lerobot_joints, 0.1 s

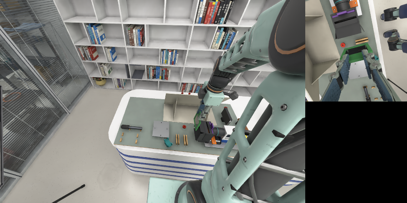R joints -13 7 -26 123 5 48 74, 405 -68 304, 5 1 -100, -100 0 -5, 31. Torso joints 384. Base. Camera 0 143 787, 69 7 -72, 11 -99 0
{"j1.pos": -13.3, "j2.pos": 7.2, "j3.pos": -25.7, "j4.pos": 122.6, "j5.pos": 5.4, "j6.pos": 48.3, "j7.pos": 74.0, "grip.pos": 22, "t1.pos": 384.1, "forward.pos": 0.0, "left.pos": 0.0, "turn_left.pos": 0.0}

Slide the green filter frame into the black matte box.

{"j1.pos": -7.9, "j2.pos": 9.7, "j3.pos": -27.9, "j4.pos": 120.1, "j5.pos": 7.8, "j6.pos": 47.8, "j7.pos": 65.6, "grip.pos": 14, "t1.pos": 384.1, "forward.pos": 0.0, "left.pos": -0.1, "turn_left.pos": 0.0}
